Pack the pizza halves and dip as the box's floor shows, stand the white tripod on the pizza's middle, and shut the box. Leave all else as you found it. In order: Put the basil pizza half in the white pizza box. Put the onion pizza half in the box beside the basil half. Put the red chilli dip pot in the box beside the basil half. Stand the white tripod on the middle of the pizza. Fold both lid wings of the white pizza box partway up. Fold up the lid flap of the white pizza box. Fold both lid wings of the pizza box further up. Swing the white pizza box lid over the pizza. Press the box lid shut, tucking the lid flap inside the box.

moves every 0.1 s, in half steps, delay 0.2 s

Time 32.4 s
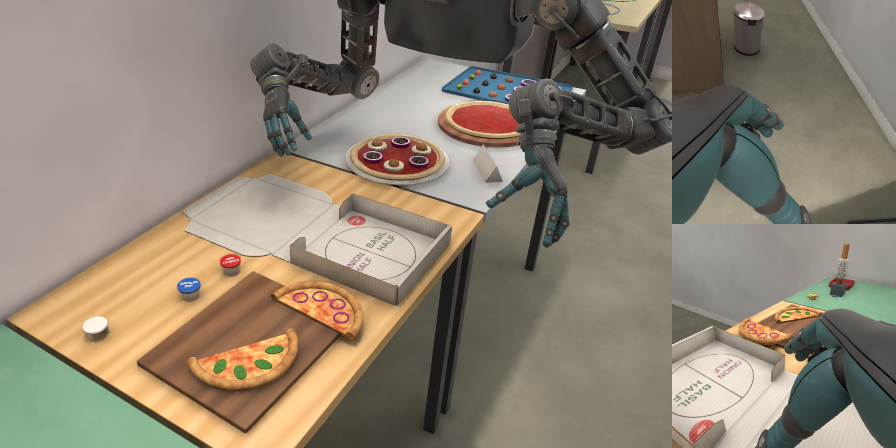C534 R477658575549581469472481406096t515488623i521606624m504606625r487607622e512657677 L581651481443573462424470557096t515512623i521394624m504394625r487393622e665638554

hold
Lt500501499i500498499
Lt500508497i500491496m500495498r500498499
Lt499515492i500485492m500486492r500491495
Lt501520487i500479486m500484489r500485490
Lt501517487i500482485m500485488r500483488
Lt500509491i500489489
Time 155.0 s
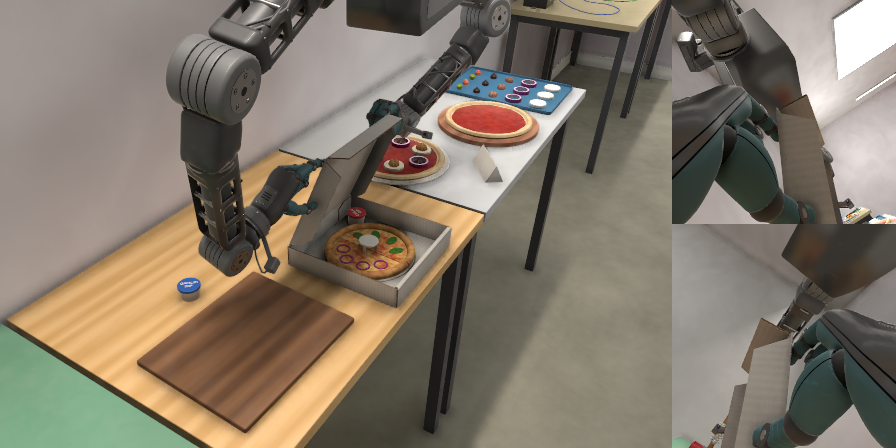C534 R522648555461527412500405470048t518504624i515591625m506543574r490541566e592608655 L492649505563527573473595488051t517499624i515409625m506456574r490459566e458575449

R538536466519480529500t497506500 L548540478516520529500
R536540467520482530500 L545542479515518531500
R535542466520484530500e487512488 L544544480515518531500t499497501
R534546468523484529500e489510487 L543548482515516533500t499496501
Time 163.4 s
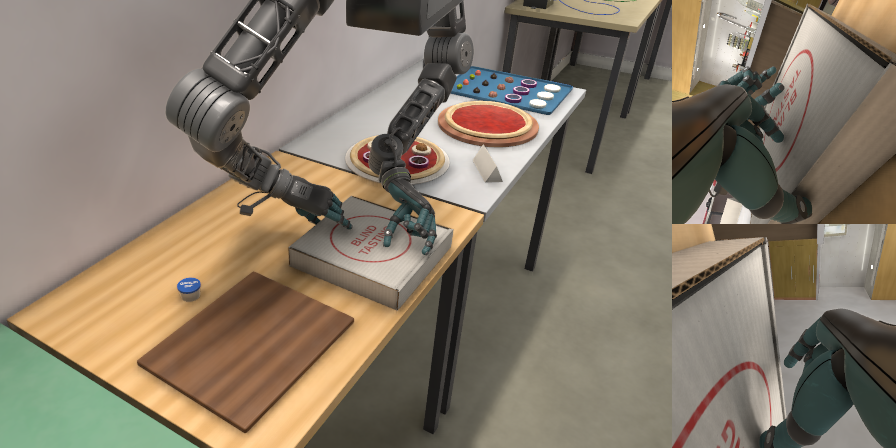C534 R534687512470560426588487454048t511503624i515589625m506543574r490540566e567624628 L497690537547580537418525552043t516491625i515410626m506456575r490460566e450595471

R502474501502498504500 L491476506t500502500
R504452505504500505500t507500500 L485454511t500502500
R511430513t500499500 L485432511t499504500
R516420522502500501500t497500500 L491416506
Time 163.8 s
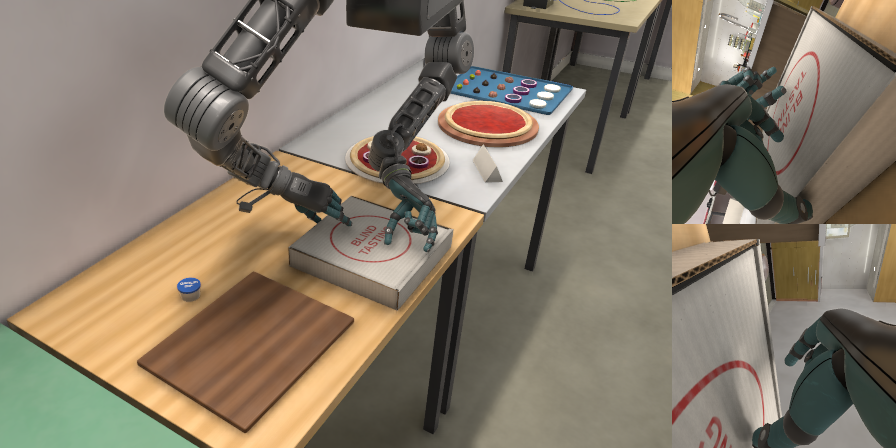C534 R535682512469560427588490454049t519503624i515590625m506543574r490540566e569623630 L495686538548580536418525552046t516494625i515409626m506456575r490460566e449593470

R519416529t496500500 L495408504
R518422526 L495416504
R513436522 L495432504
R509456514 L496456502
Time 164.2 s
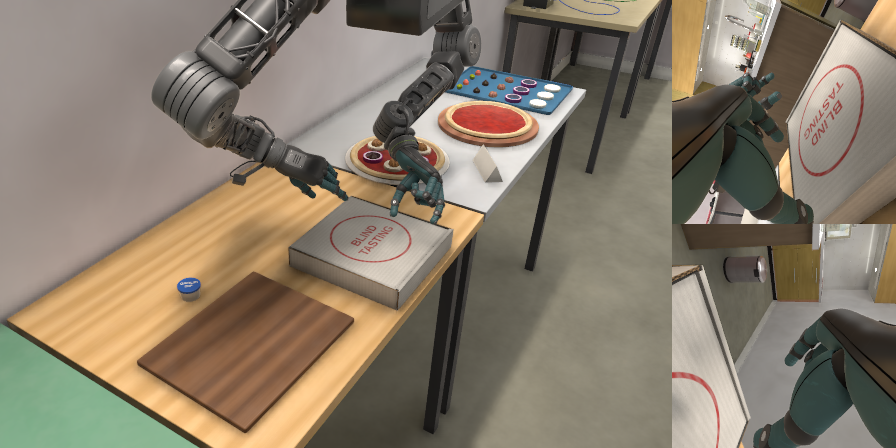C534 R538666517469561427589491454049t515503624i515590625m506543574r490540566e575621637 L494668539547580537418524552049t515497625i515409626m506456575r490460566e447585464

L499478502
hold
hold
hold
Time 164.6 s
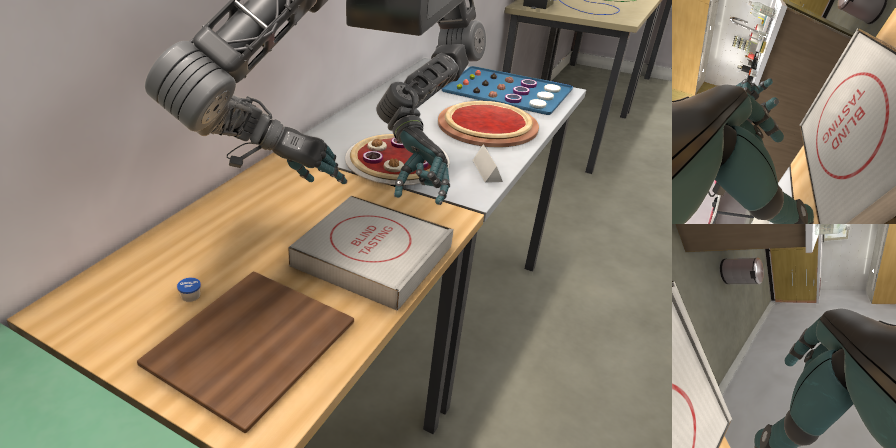C534 R540661519469561427588491454049t515503624i515590625m506543574r490540566e577620639 L493663539547580536418525552049t515497625i515409626m506456575r490460566e446582462

hold
hold
R498500499
hold
R500500497
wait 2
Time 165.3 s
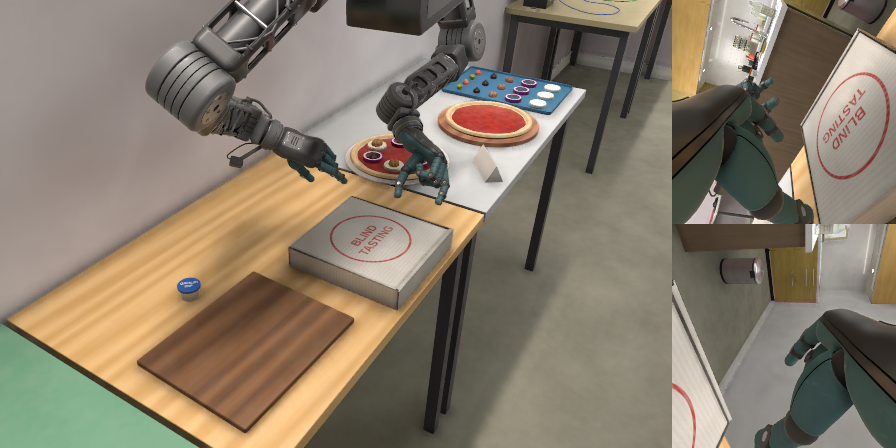C534 R539661519469561427588491454049t515503624i515590625m506543574r490540566e577620639 L493663539548580536418525552049t515497625i515409626m506456575r490460566e446582462

hold
hold
hold
hold
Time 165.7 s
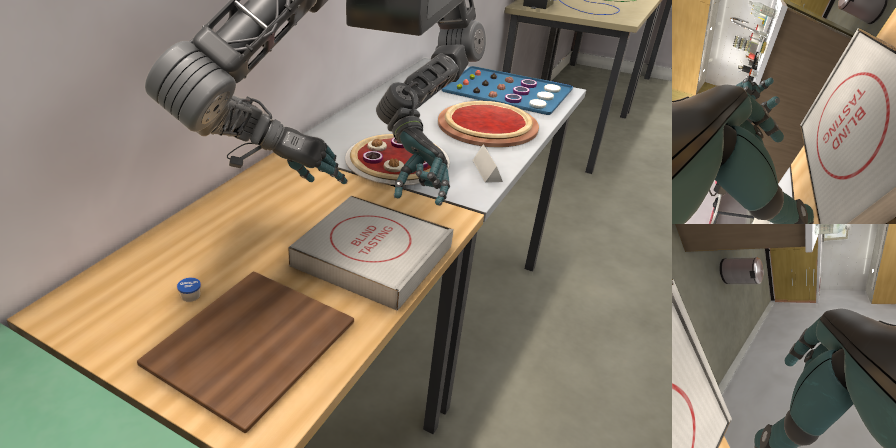C534 R539661519469561427588491454049t515503624i515590625m506543574r490540566e577620639 L493663539548580536418525552049t515497625i515409626m506456575r490460566e446582462

hold
hold
hold
hold
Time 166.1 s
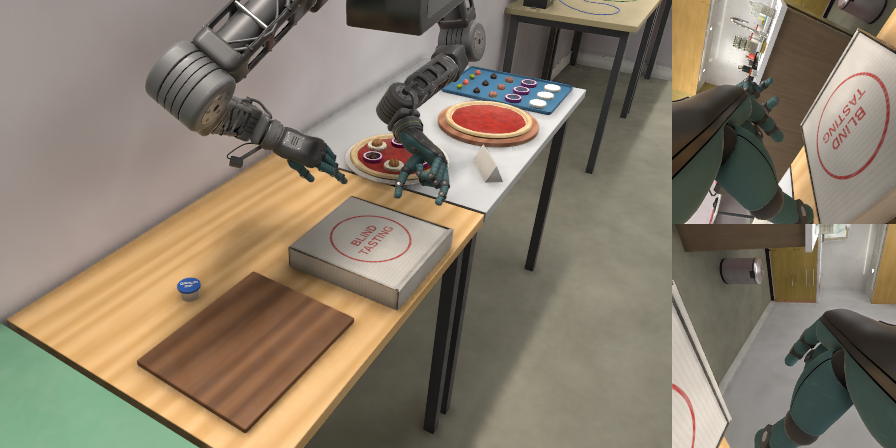C534 R539661519469561427588491454049t515503624i515590625m506543574r490540566e577620639 L493663539548580536418525552049t515497625i515409626m506456575r490460566e446582462

done
